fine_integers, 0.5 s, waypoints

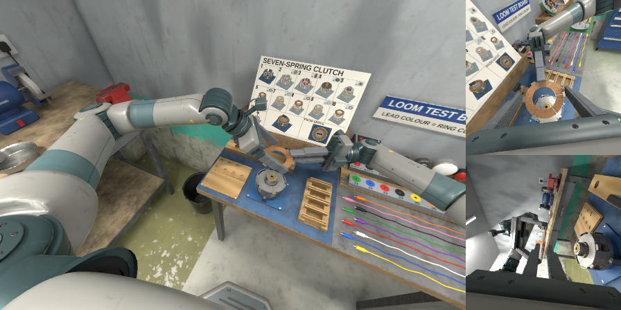R 570 -14 194, -42 91 1, 0 1 -100, 18. L 548 31 206, 30 -64 -71, -91 -42 0, 111. Base. Camera 131 28 633, 63 24 -74, 35 -94 0
56959,-1442,19364,-15360,-3449,3427,1847,54754,3093,20615,21723,-13853,8943,11080,0,0,0

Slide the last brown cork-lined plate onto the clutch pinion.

59538,-5466,19008,-16983,-5783,3133,2147,54752,3108,20233,21725,-13849,8946,10091,-20,2,3
